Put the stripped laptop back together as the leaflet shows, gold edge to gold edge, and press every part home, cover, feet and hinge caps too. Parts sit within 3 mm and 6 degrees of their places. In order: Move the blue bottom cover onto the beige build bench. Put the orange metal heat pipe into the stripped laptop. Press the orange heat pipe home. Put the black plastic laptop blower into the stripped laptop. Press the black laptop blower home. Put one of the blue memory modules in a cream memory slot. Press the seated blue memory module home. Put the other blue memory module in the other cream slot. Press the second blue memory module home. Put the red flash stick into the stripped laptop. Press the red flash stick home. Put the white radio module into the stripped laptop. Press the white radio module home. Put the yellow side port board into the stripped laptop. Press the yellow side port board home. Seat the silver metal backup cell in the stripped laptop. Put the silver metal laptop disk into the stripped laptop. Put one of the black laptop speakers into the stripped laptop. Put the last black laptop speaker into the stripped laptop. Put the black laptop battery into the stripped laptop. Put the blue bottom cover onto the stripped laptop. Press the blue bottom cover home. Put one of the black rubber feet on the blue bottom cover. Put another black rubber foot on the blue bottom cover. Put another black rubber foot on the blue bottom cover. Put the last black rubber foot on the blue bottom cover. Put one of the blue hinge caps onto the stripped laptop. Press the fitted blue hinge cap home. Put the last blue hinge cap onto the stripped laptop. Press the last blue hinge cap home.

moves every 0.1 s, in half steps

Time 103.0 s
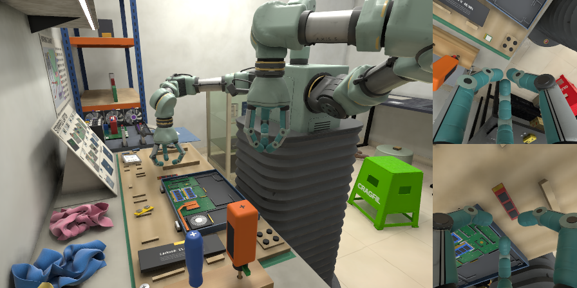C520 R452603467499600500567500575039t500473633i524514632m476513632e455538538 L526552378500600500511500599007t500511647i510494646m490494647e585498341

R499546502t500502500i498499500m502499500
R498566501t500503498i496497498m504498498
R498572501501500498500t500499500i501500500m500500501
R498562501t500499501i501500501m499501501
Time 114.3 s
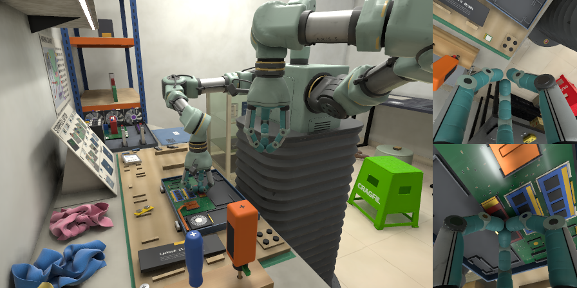C520 R484615436500600500420500560005t500490632i509505632m491505632e458536499 L526552378500600500511500599007t500511647i510494646m490494647e585498341

R501504502
R501506502t500499500
R501508502
Rt500499501
R501498502
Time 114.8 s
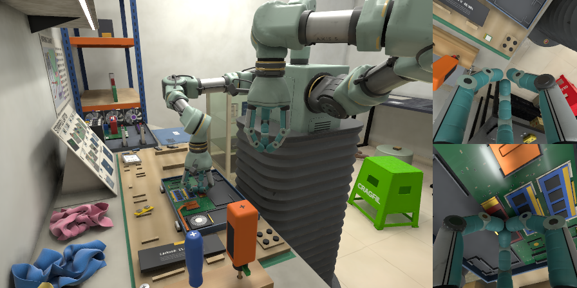C520 R484615436500600500420500560005t500490632i509505632m491505632e458536499 L526552378500600500511500599007t500511647i510494646m490494647e585498341

Ri500500501
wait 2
Rt500499501m500501501
hold
R501496502 L501498502t500503500i503499500m497498499
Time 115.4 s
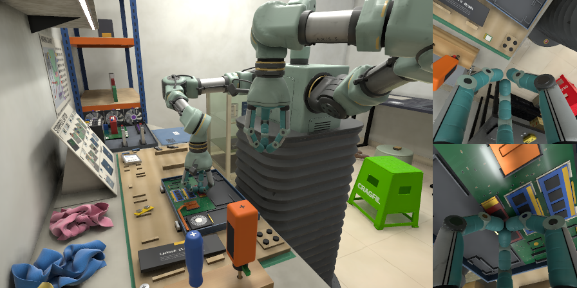C520 R484615436500600500420500560005t500490632i509505633m491505633e458536499 L526552378500600500511500599007t500511647i510494646m490494647e585498341

R501476502 L500506500500498500500t500510500i509496500m492495499
R501450502 L497514497500494500500t500509500i508496500
R500414506 L495526494500490500500
R497388516 L493536494500488500500
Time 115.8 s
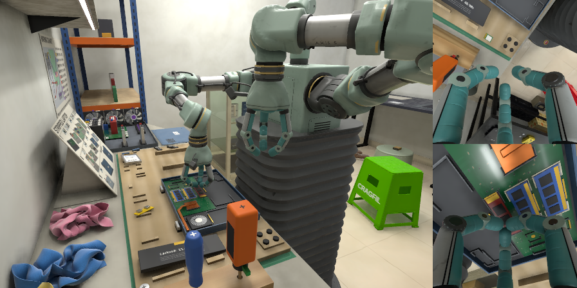C520 R484610436500600500420500560006t500489633i509505633m491506633e458531499 L525554377500600500509500600023t500520647i517491646m483490646e585499341

R493378538t500501500 L490546491500486500500
R488380561 L489554488500482500500
R483398587 L487558486499480502500
R479414606 L486562485498478501500
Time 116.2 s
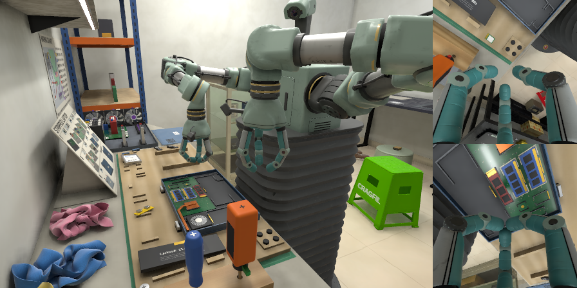C520 R482588445499600499420500560005t500490633i509505633m491506633e457517510 L523564375500600501499499600026t500521647i518490647m482490646e584504339

R476428618 L486562485498480501500
R477432622 L486564485500480500500
R476436624 L486562483500480500500
R476436624 L488564484500478500500
